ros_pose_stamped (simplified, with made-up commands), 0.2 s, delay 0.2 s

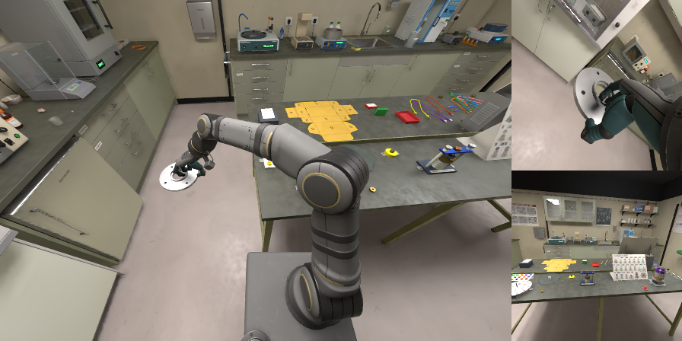R 372 374 235, -1 0 -100, 0 100 0, 22, tips 13 15 92, 15 61 92, 5 38 52. Base. Head 0 50. Camera 17 159 688, 64 0 -77, 0 -100 0
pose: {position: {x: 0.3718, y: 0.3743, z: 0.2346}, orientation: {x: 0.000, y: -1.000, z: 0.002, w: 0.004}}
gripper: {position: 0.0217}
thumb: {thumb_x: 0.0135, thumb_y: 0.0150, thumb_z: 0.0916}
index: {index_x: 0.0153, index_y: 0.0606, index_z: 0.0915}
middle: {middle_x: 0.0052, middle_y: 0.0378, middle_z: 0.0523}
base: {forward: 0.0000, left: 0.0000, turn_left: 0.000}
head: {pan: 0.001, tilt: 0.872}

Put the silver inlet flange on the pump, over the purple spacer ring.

pose: {position: {x: 0.3719, y: 0.3743, z: 0.2352}, orientation: {x: 0.000, y: -1.000, z: 0.001, w: 0.004}}
gripper: {position: 0.0063}
thumb: {thumb_x: 0.0160, thumb_y: 0.0391, thumb_z: 0.0837}
index: {index_x: 0.0186, index_y: 0.0381, index_z: 0.0761}
middle: {middle_x: 0.0052, middle_y: 0.0378, middle_z: 0.0522}
base: {forward: 0.0031, left: -0.0534, turn_left: 0.121}
